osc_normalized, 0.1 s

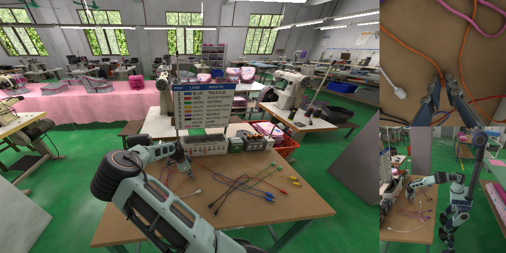R 525 64 25, 7 -34 -94, 98 18 0, 13. Base. Head -6 32. Camera 9 126 724, 84 -9 -53, -10 -99 0

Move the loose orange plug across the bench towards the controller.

[0.000, 0.000, 0.000, 0.000, 0.000, 0.000, 0.60, 0.000, 0.000, 0.000, 0.000, 0.000]
